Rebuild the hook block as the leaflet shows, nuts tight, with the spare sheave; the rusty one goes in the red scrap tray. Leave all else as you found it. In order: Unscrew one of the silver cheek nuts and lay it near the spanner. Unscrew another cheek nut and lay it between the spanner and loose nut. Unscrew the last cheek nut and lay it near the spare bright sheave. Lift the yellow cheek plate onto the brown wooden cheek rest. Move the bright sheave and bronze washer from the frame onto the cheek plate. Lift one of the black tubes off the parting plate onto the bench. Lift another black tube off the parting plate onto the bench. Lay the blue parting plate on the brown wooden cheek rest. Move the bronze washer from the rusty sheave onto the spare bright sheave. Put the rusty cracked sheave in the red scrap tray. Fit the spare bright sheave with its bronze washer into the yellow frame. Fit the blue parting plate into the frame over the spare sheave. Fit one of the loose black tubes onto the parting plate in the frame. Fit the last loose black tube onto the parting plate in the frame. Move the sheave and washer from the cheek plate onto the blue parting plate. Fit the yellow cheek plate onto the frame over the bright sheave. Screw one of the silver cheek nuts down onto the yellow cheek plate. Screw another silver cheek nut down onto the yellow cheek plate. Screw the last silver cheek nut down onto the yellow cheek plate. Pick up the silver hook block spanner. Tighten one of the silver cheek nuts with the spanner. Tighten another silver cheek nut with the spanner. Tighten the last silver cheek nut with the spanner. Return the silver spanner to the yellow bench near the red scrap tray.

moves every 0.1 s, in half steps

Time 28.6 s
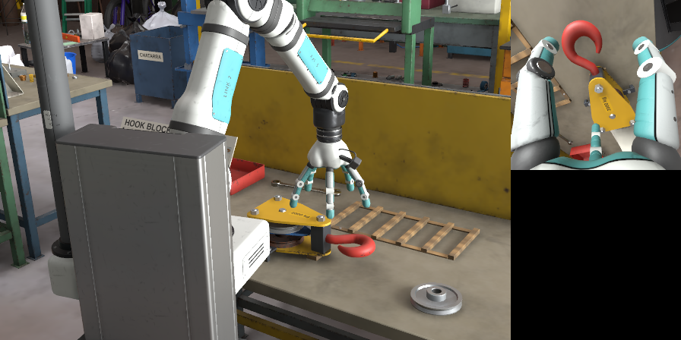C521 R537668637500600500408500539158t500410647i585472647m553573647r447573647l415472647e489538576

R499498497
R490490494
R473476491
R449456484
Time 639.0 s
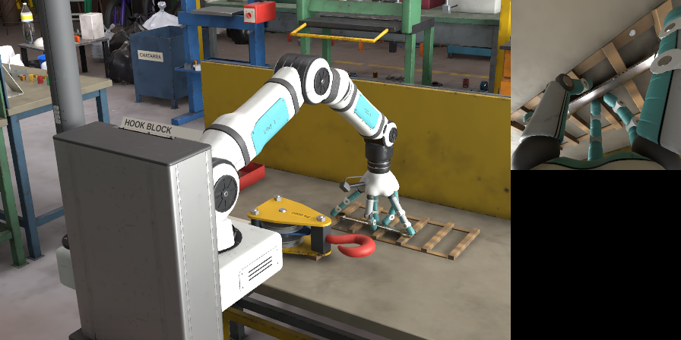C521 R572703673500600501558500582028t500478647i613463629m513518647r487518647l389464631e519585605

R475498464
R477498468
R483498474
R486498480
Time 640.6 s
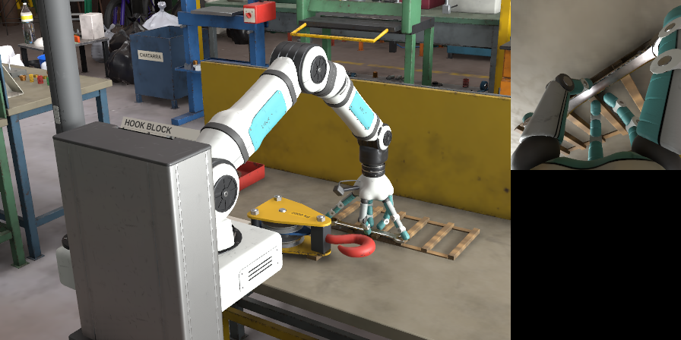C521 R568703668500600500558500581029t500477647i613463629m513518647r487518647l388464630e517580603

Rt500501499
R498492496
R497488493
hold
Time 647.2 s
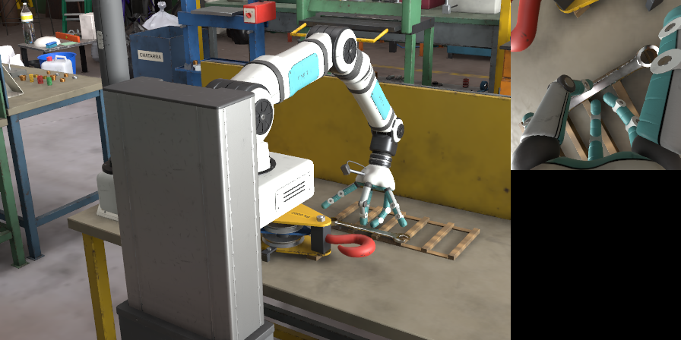C521 R565700672474588461549547574026t500479647i613463629m513517647r488517647l388464630e537578635

R495514492489500507500
R497512493491500507500
R497510493492500505500
R495510492
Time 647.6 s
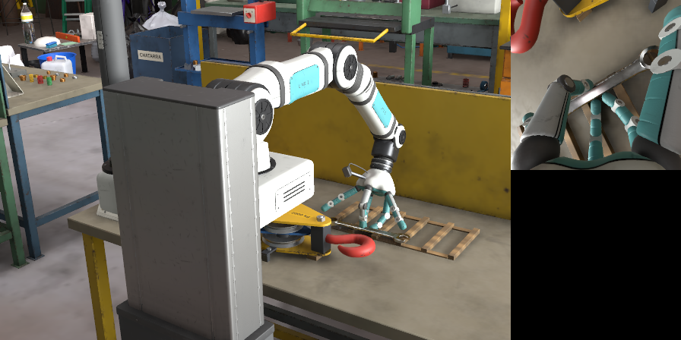C521 R564703671469583454546556569023t500479647i613463629m511515645r489516646l388464630e537587635

Rm502503502
R497506493499500502500
Rm505505503r497502501
Rm506505503r496502502
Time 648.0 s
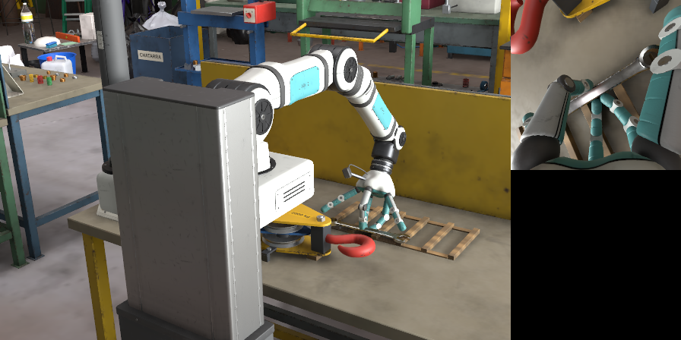C521 R564703671468583453546556569021t500479647i613463629m508514645r490516646l388464630e537588635

Rm507506503r495502502
Rm508506503
Rt500503499m504502502r497500501l499499499
Rt500506500m501498502r500496501
Rm500498502r501496501
Rt500505500m503501501r501496500l499500499
Rt500502500r503495500
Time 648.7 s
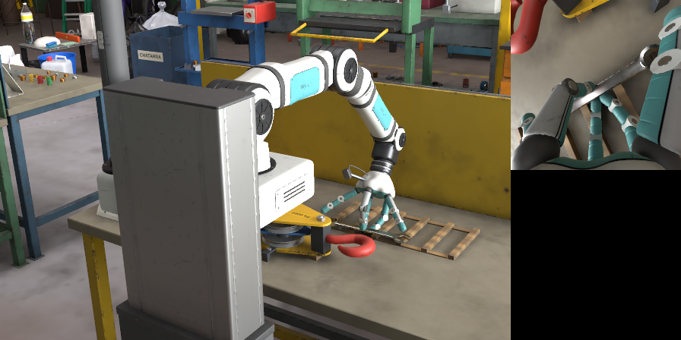C521 R564704670468582453546557569015t500485647i613463629m508513647r491513647l388463630e537588635

Rt500502499m500498499r501498499
Rt500505497i497501503m498495498r503495497l501500500
Rt500509495i494502505m496493497r504494495l503501503
Rt500509495i494502505m497493497r504493495l506502505
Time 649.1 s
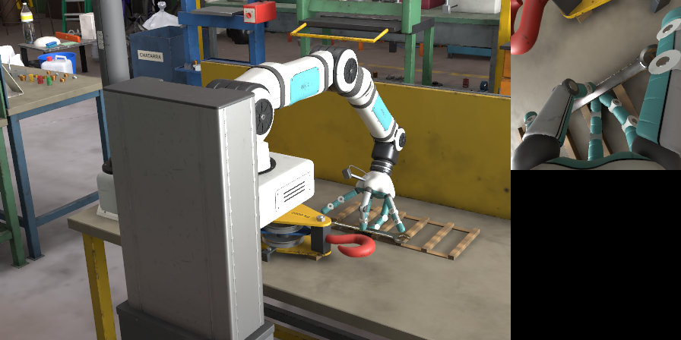C521 R564704670468582453546557568012t500486646i611464631m507512645r492512646l391465633e537588635

Ri494502505l506502505
Ri494502505m498495498r503495497l506502505
Ri494502505m498496498l506502504
Ri494502504l504501503
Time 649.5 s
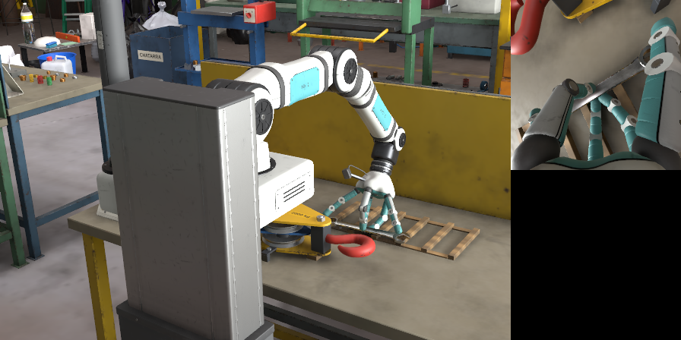C521 R564704670468582453545557568010t500486646i604466637m507510645r492511646l398467638e537588635

Ri494502504
Ri493502504
Ri493502504l499500499
Ri493502504
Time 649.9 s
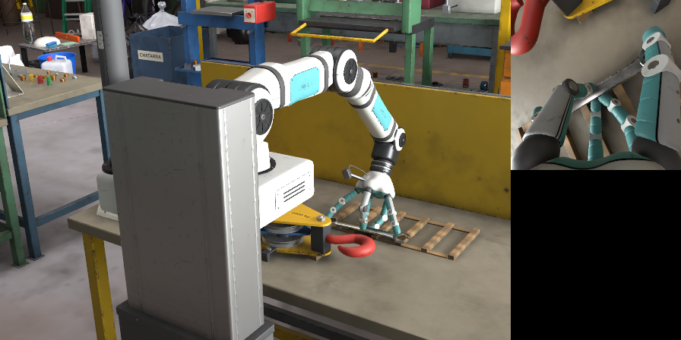C521 R564704670468582453545557568010t500486646i596469642m507511645r492511646l401468640e537588635

hold
R499498497t500509495i496502502m497495498r504495497l502501501
R499496497i497501501l504501502
R499494497503500499500m497495497
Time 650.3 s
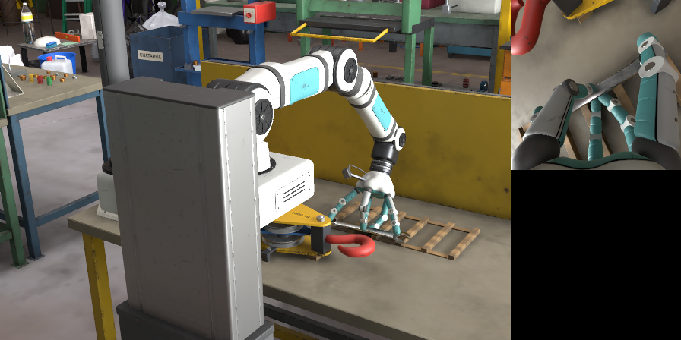C521 R564704670468582453545557568009t500488645i590471645m506510646r492511646l403468641e537588635

R498494496504500498500t500506497m498496497r504496497l504501502
R499494497t500504498i499500500m498497498r503497498l504502502
R499492497l504502502
R499492497503500499500l504501502
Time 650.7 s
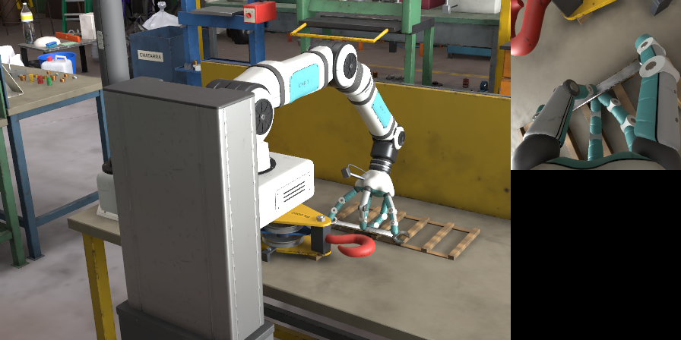C521 R563703670469583454546556569008t500489645i589471645m506510645r493510646l407470644e537585635

R500492496504500498500r504497498l504501502
R500494496504500498500m497497498
R499494497504500498500t500502499r502497498
R499494497505500496500t500502499m498497498r502497498
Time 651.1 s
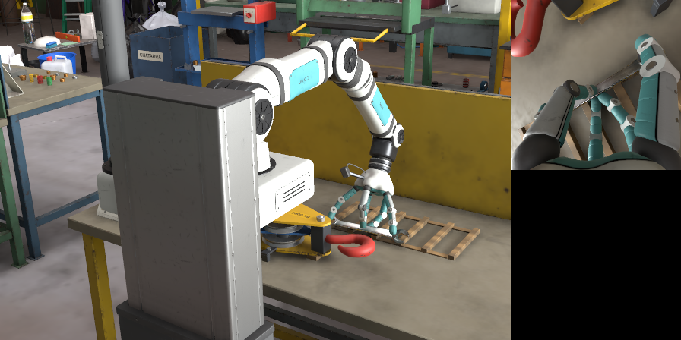C521 R563702670470585456547553571006t500490644i588471645m507510645r493510645l411471645e537582635

R499492497508500495500
R499492497514500492500
R500492496519500488500t500502499r503498498
R500492496523500486500t500503498i501500500m497498498r503498498
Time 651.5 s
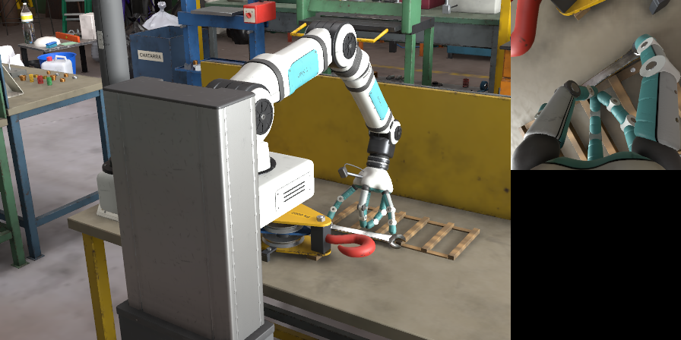C521 R563701670476590464550543575003t500492643i588471645m507507644r493508644l411471645e536572634

R501492498520500486500t500497503i524492484m500502502r500501502l476492484
Rt500498504i524492484m499500503r501500503
R500498500504500498500m499500502
Rt500503501m497497500r503497500
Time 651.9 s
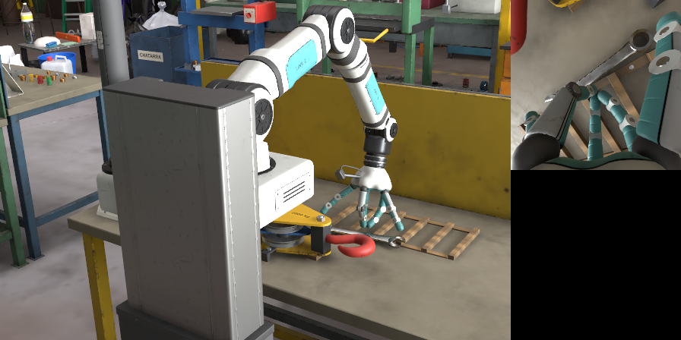C521 R564701670482594472552533579005t500490647i610464631m507508647r493508647l390464632e535565632

Rt500505500m495495502r505494502
Rt500502500m496496502r505496502
R499496495504500498500t500494500m501503498r499504497
R498492492508500495500t500489500m504507497r497506496
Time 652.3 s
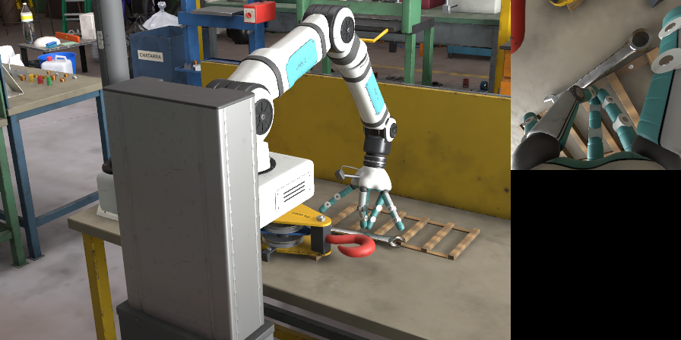C521 R564701670482595473552532579001t500492647i612463629m507506650r494506651l389464631e535564632

R496488488511498493500t500488500m503508496r495509497
R493488484515498490500t500488500m507513500r491515501
R491488483518498490500m506509500r494509500
R492490481519496488500m504506500
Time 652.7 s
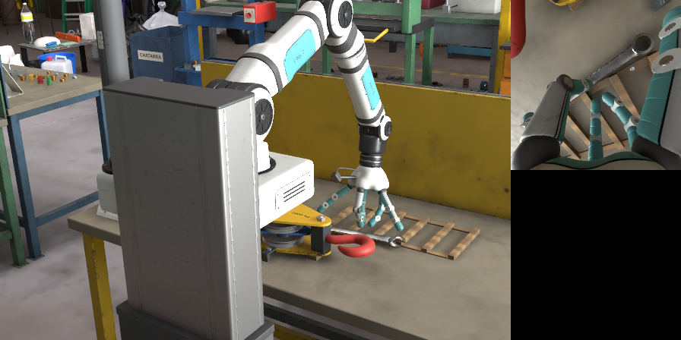C521 R562698668489598483553520582028t500478647i612463629m512517647r487518648l389464631e533555629

R492494481519496488500
R491498483519498488500r500501499
R492498486518498490500
R496498488514498492500
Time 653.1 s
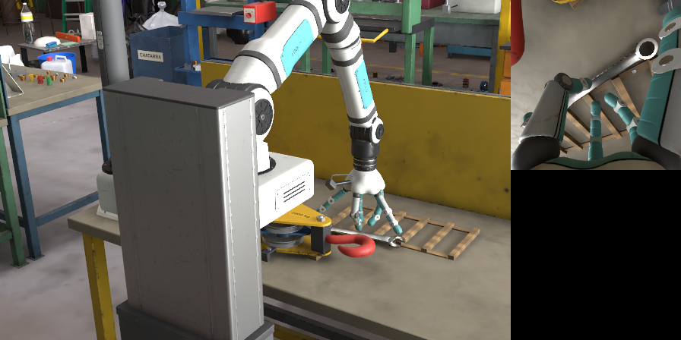C521 R561698665498600497552504585031t500476647i612463629m514519646r486519647l389464631e532548625

R498498492
R499498495503500499500
hold
hold
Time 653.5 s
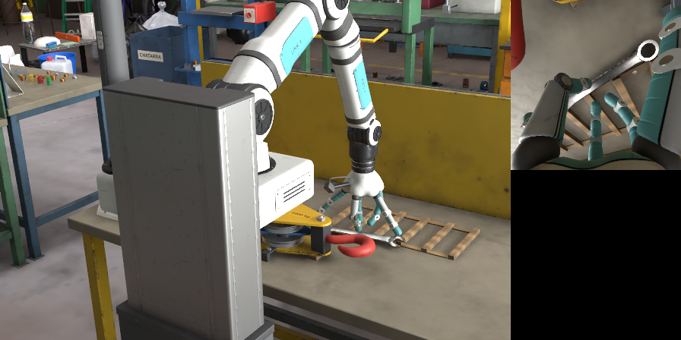C521 R561698664500600500552500585031t500476647i612463629m514519646r486519646l389464631e531546624

R499504497505500496500
R497510493510500495500
R495514492511500493500
R497514493509500493500
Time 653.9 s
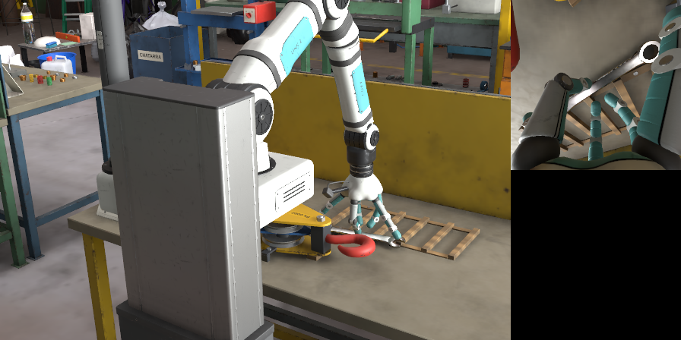C521 R560700664502600505552495585031t500476647i612463629m514519646r486519646l389464631e531546624

R498514496
R499514497
R501512498
R501510498
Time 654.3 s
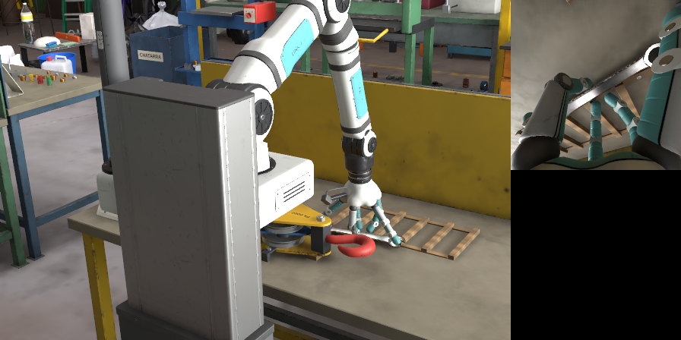C521 R560703664505600507552491585031t500476647i612463629m514519646r486519646l389464631e532548625

R499506497
R499502497
hold
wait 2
Rt500504500m498497500r502497500
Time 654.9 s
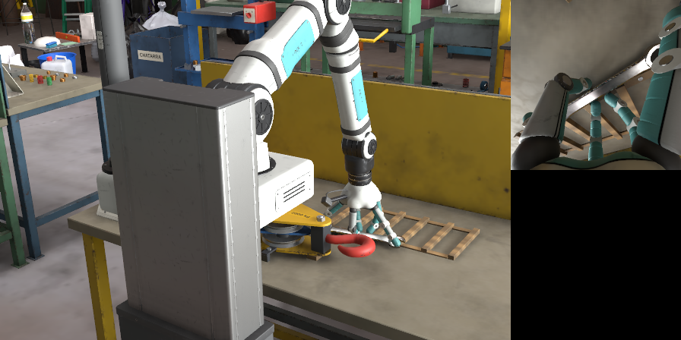C521 R560705664505600507552491585031t500476647i612463629m514519646r486519646l389464631e532549626

Rt500505500m497496500r502496500
Rt500505500r502496500
Rt500505500m497496500r503496500
Rt500505500m497496500r503496500
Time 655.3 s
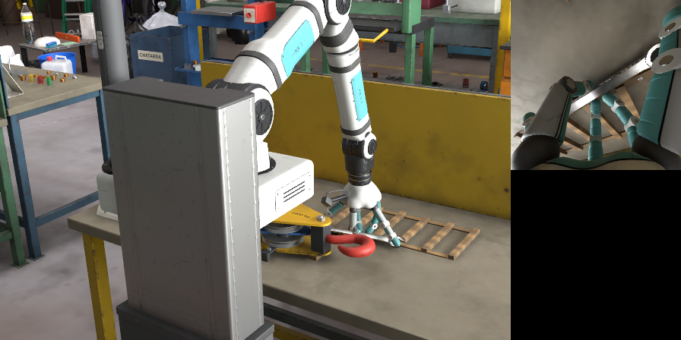C521 R560704664505600507552491585022t500482647i612463629m511515647r488516647l389464631e532549626

Rm497496500r501500500
Rt500504497i499500501m498497498r502497498l499500499
Rt500509494i496502504m496494495r504493495l502501502
Rt500512492i494502505m494491493r506490494l505502504
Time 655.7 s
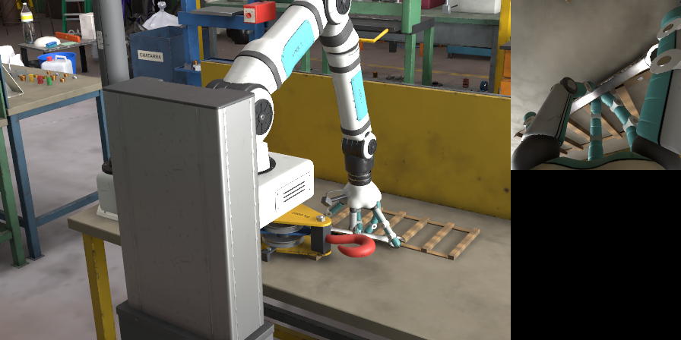C521 R560704664505600507552491585018t500484646i611464631m510514646r490515646l390464632e532549626

Rt500511494i494502505l507502506
Rt500507497i494502505m497494497r503494497l507502505
Ri494502505m498496498r502496498l506502505
Rt500505497i494502504m498495497r503495497
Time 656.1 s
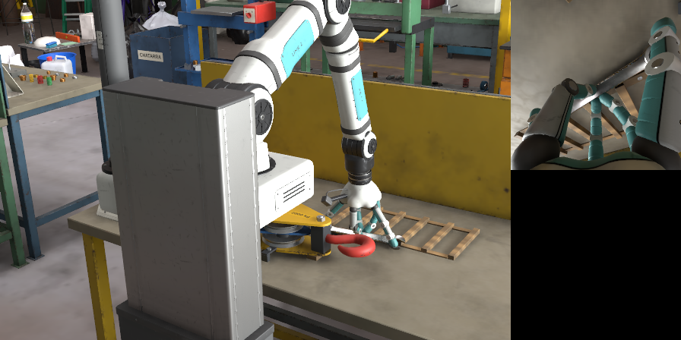C521 R560704664505600507552491585012t500488644i604466636m508512645r492513645l397467638e532549626

Rt500506497i494502504m497494497r503494497l504501503
Rt500507496i494502504m497493496r503493496l501500501
Ri493502504l501500500
Ri493502504
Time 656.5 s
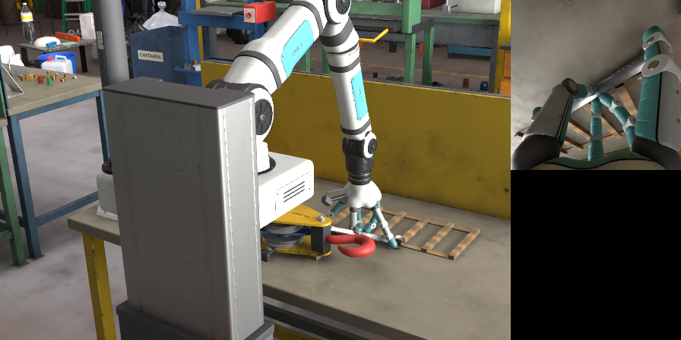C521 R560704664505600507552492585012t500488644i596469642m508512645r492513645l401468641e532549626

Ri494502503
Ri495502503l498500499
hold
hold
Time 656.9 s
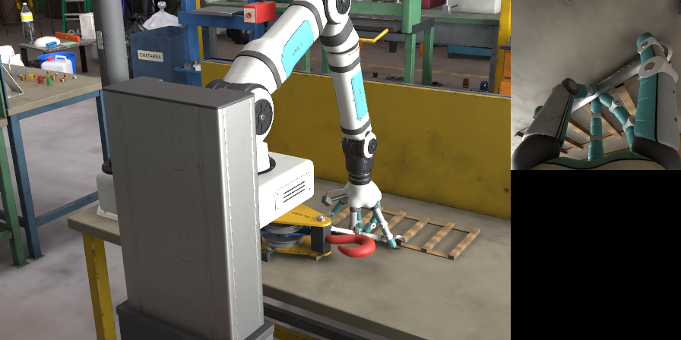C521 R560704664505600507552492585011t500488644i590471645m508512645r492513645l402468641e532549626

R499498497
R499494497
R499490497499500502500
R501486498495500504500t500508495i499500500m498494497r502494497
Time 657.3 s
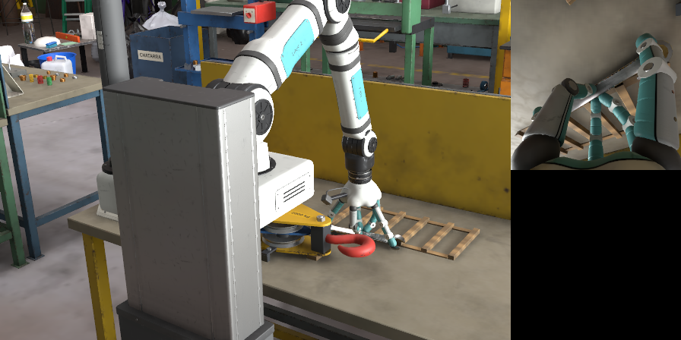C521 R560703664504600506552493585010t500487645i590471645m507511644r492511644l400468640e532548625

R503482502489500507500
R507480504485502510500t500509494m498495498r501496498
R508480510482504510500t500504498m497497498r503497498
R511484513481504512500
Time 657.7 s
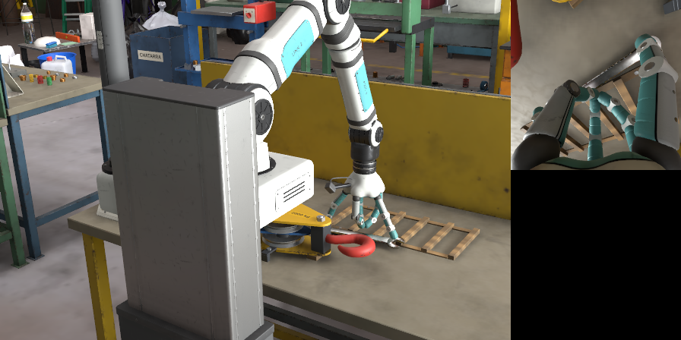C521 R561699665497600495553506584001t500494640i589471645m507507642r493507642l400468640e532549626

R512488514485504510500t500492506i524492484m502505504r499505504l487495489
R509494508492502505500t500495506m501503504r499503504
hold
Rt500502501m498498501r502498501
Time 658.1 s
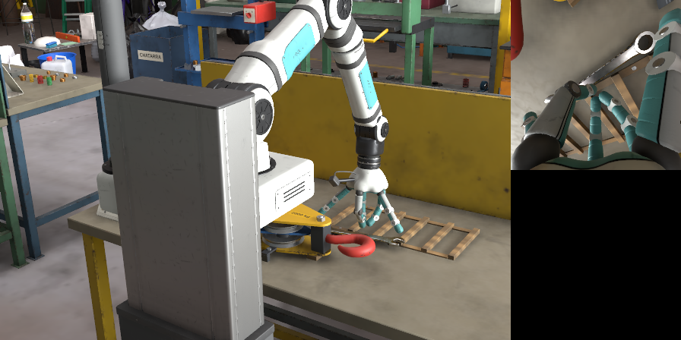C521 R563698667493599489554513583009t500489646i611464631m508510646r492511646l389464631e533552627

Rt500505500m497497500r503497500
Rm497496500r503496500
Rt500497501m500501500r500501500
R501498494503500499500t500491500m503505499r498504499l499500499
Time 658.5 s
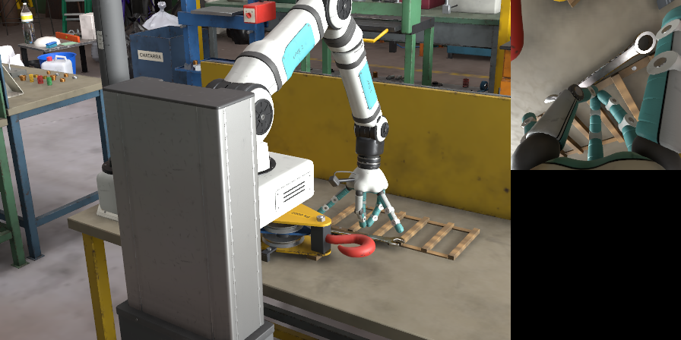C521 R563698667493599490554512583005t500491647i612463630m507508647r493509647l388463630e533552627

R500496488507498497500t500488500m505508499r496507499
R500496484509498493500t500488500m506509500r494509500
R500496481509498493500t500490500m506509501r494509501
R500496484510498495500l498499498
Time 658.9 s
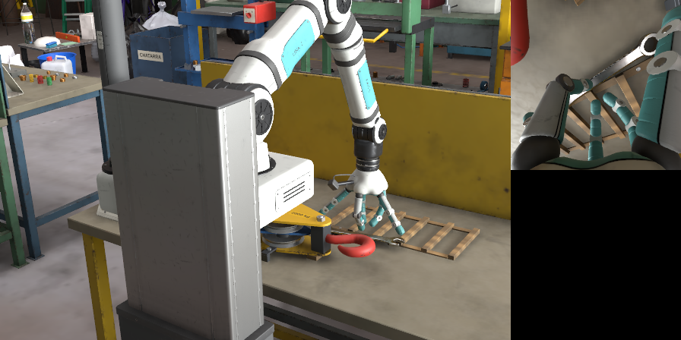C521 R563698664497600496553505585029t500477647i612463630m513518647r487518647l389464631e533548625

R500496484510498495500
R501498487508498495500
R501498491l499500499
hold
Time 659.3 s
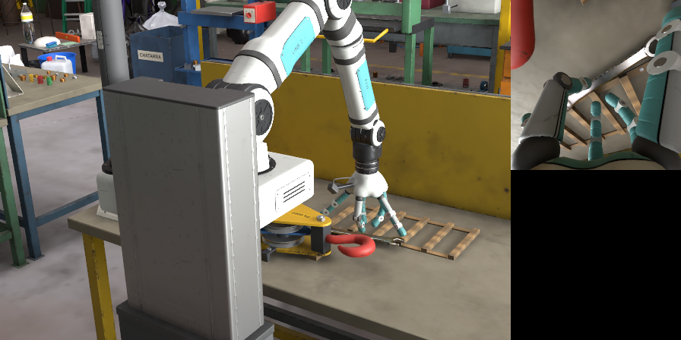C521 R563698662500600500552500585034t500475646i612463630m515520647r486520647l388463630e533546623

hold
hold
R496504500
R490512501l498499498
R487518502
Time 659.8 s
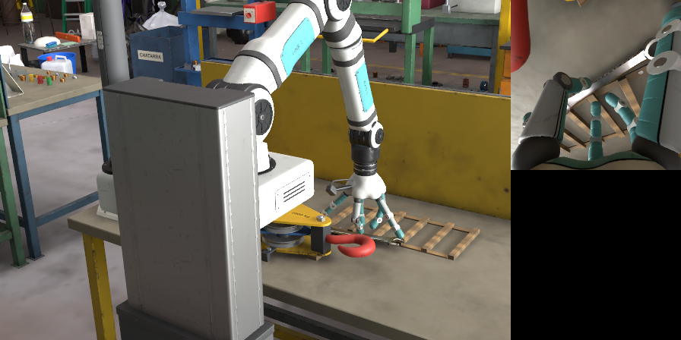C521 R561700662500600500552501585034t500475646i612463630m515520647r486520647l388464630e532547624

R486518501503500499500
R489516498l499500499
R491514495
R493510491
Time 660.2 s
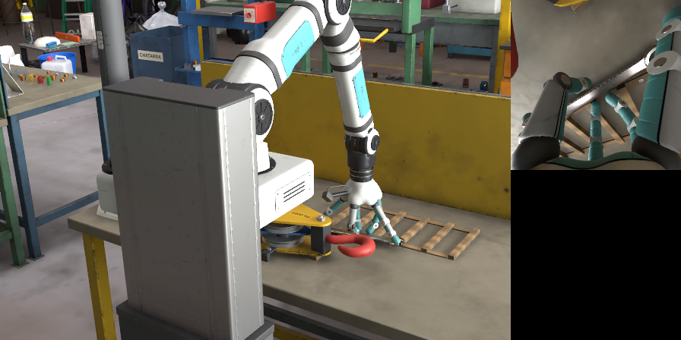C521 R559704662500600501552499585034t500475646i612463630m515520647r486520647l388464630e532549626

R493504489500502500500
R493500484500504500500
R495502481500506500500l498499498
R501504479500506500500
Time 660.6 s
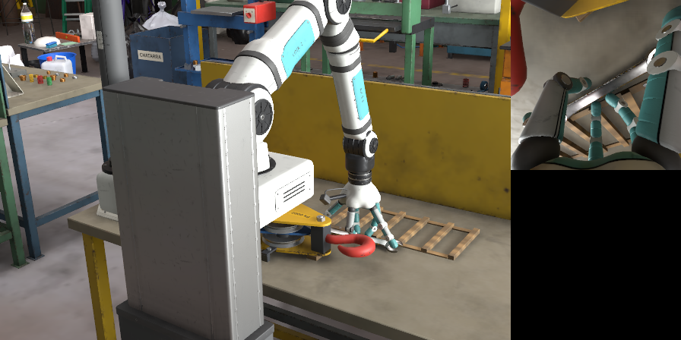C521 R558704659500600501555499583034t500475646i612463630m515520647r486521647l388464630e532549625

R504506481500504500500
R505504484500504500500l499500499
R504500486
R502498489
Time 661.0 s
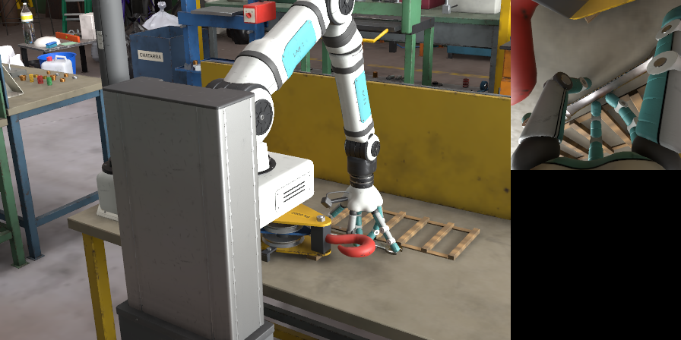C521 R559705657500600500557499582034t500475646i612463630m515521647r486521647l388464630e534549625

R503498495
R504498500
R505496503
hold
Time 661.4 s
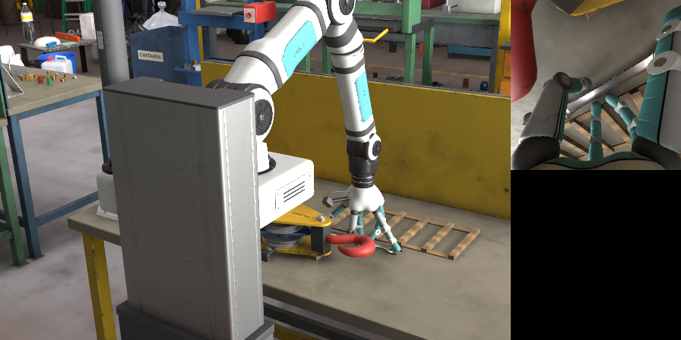C521 R560705657500600500557499582034t500475646i612463630m515521647r486521647l389464631e534549624

hold
hold
R503500499500502500500
R507502500500504500500
R507502500
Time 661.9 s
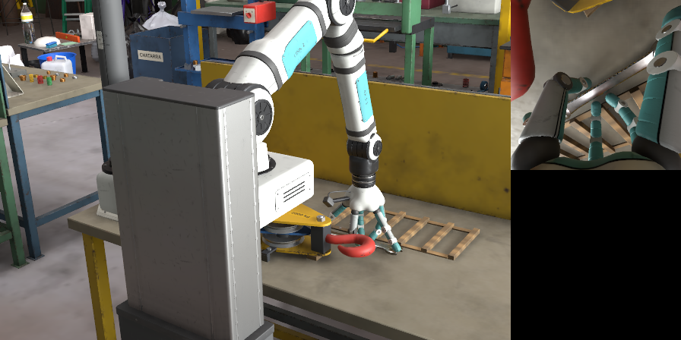C521 R561705657500600500558500581034t500475646i612463630m515521647r486520647l389464631e534549624

R504500500500502500500l498499498
Rr499501500
hold
Rr498502501
hold
Rt500502500m498498500r499501501
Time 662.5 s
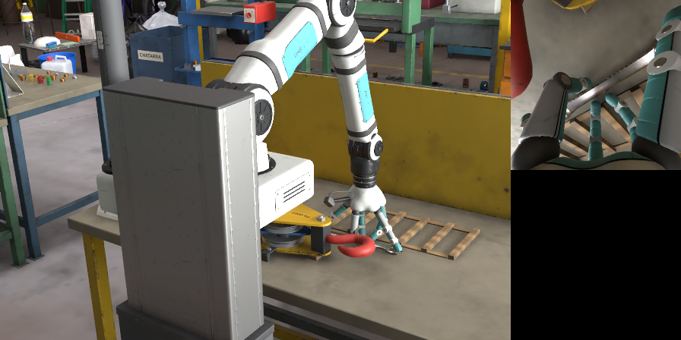C521 R561705657500600500559500581033t500475646i612463630m515521647r486518646l387463629e535550624

Rt500505500m497495500r502498501
Rm497495500r502497501
Rt500505500m496495499r503497500
Rt500505500m496495499r504496500
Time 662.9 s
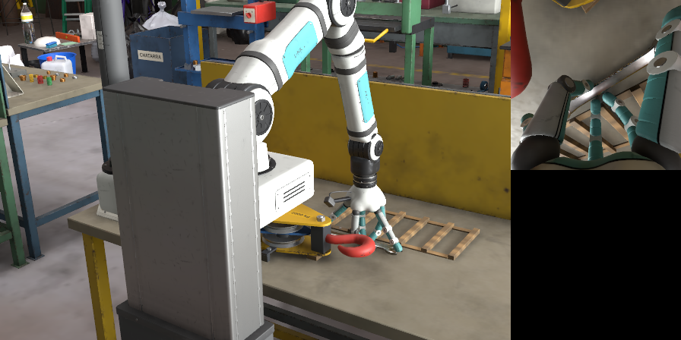C521 R561705658500600500559500581022t500481647i612463630m511515647r488516647l387463629e535550625

Rt500505500m496495500r504496500
Rt500499500m497496500r503496500
Rt500501499m500499499r501499499
Rt500507497i499500501m497496497r503495497l501501501
Rt500508496i498501502m498497497r502497497l503501503
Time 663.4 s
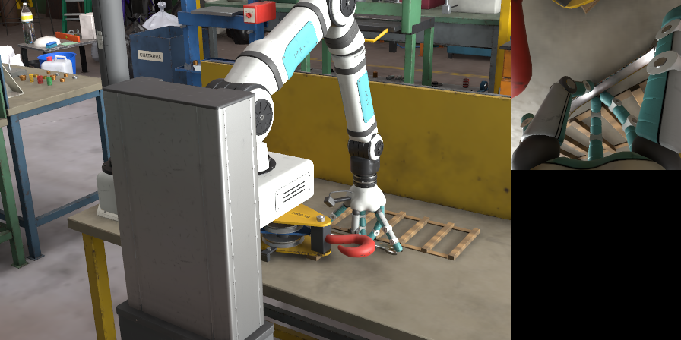C521 R561705658500600500559500581016t500483647i612463630m509512646r491513646l387463629e535550624

Rt500507497i497501503r501497498l503501503
Rr501497498l503501503
Rt500503499i497501502m498497498r502496498l503501502
Rt500503499i497501502m498496498l503501502
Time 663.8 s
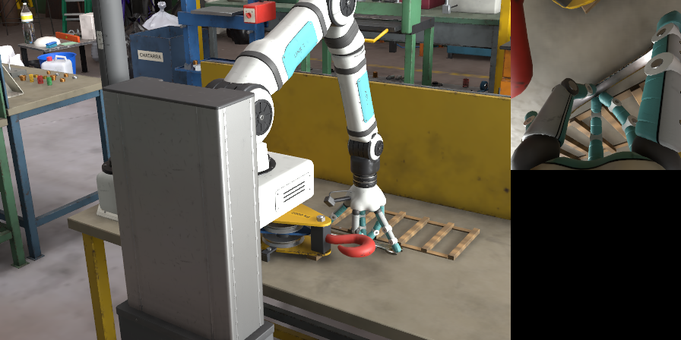C521 R561705657500600500559500581011t500488645i608465633m507511645r492512646l392465633e535550624

Rt500504498i498501502r503495498l502501502
Rt500505497i494502504m497495497r503494497l506502504
hold
Rt500507496i496501503m496494496r504493496l504501503
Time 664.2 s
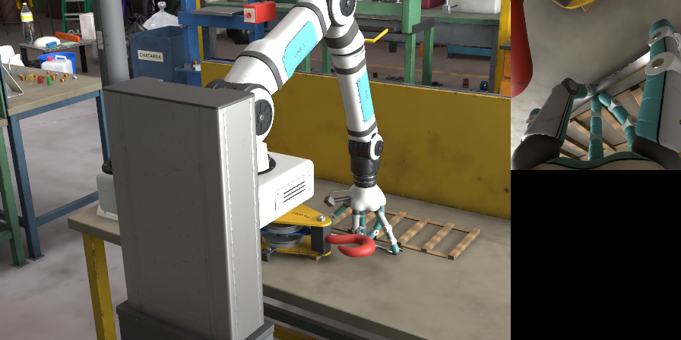C521 R561705658500600500559500581011t500487645i602467638m507511645r493512646l398467638e535550624

Ri495502503m496493496r504493495l505502503
Rt500508495i495502504m495492495r505492495l505502504
hold
Rt500510494i495502503m495491494r505491494l505501503
Rt500511494i497501501m494491494r505490494l503501501
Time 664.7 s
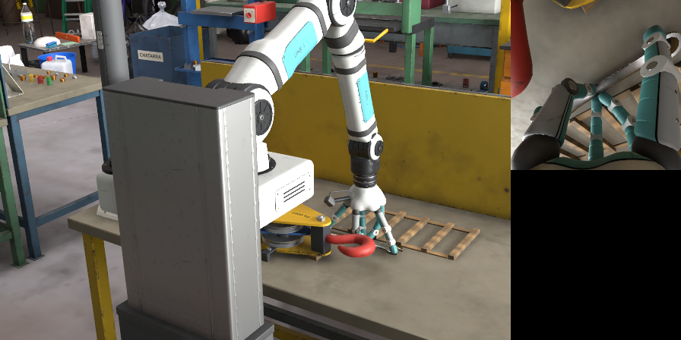C521 R561705658500600500559500581010t500487644i597469641m507511645r493512645l403469641e535550624

hold
R501492498t500512493i497501502m493490493r506489493l503501502
R501486498t500513492i496501502m493489492l504501502
R501480498
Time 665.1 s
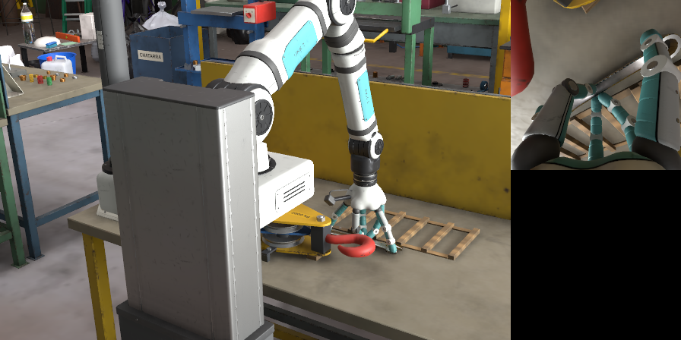C521 R561704658500600500559500581009t500487645i593470643m506511645r493511645l406470643e534549624

R499478497i496501502m494489493l504501502
R502476501
R507474509
R514476523
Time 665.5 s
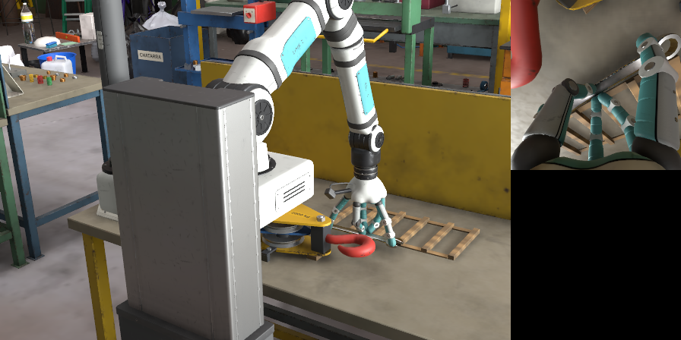C521 R562699659500600500559500581009t500487645i590471645m506510645r493511645l410471645e533546623

R523480535
R527484540
R529490541500502500500
R528494543
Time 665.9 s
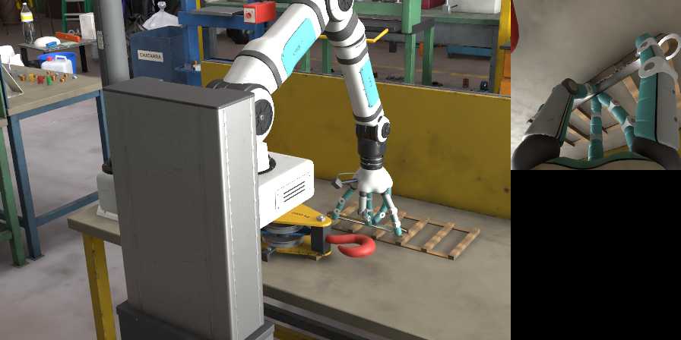C521 R567697667500600500559500581009t500487645i590471645m506510645r493511645l410471645e533548624

R530498544
R530502544
R529506541502502501500
R525510536
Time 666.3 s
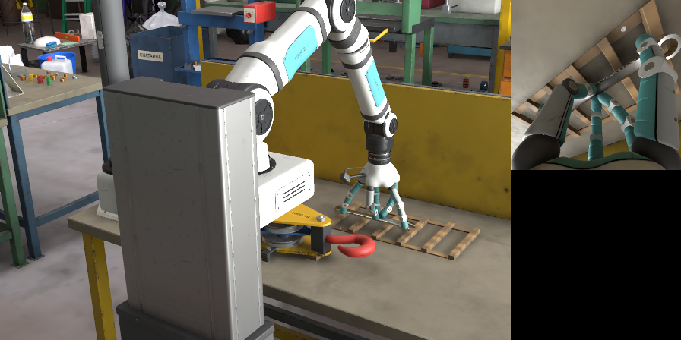C521 R573697676500600500560500580009t500487645i590471645m506510645r493511645l410471645e535554627

R520514528
R513516517501500498500
R506516506
hold
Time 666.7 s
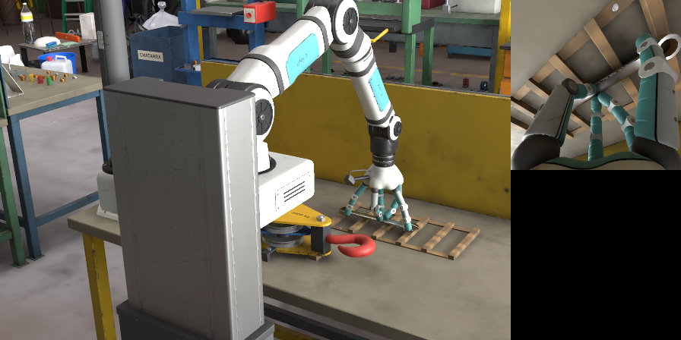C521 R577701681500600500560500580009t500487645i590471645m506510645r493511645l410471645e536560629

R500500500
hold
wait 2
Rt500511493i502499499m496492494r505492494l499500499
Rt500498498i511496494m503502499r498502499l490497494
